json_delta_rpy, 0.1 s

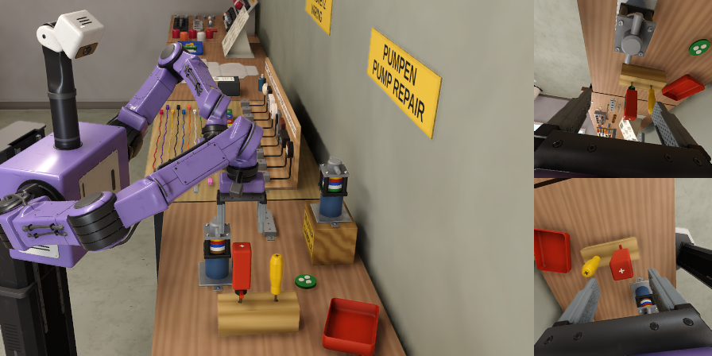R 521 -103 278, 0 0 -100, -95 -31 0, 76. L 412 67 277, 19 -52 -83, 94 34 0, 94. Base. Camera 814 -1217 938, -19 88 -43, 97 23 4

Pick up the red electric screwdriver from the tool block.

{"right": {"position": {"x": 0.3, "y": 0.0, "z": -3.4}}}
